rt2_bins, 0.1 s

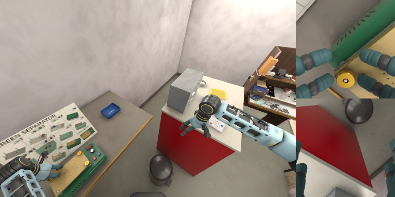R 418 -257 255, 0 0 -100, 0 100 0, 112, tips 19 -66 131, 19 66 131, -19 66 131, -19 -66 131. L 248 524 94, 10 1 -100, 18 -98 1, 29, tips 19 23 109, 19 -22 109, -19 -23 109, -19 23 109. Base. Head 0 43. Camera 135 0 776, 73 0 -68, 0 -100 0

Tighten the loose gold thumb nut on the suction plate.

0 128 128 128 128 128 128 0 128 128 128 128 128 128 128 128 128 128 128 128 126 130 128 128 128 170 189 128 128 128 128 128 128 128 128 128 128 128 128 128 128 128 128 128
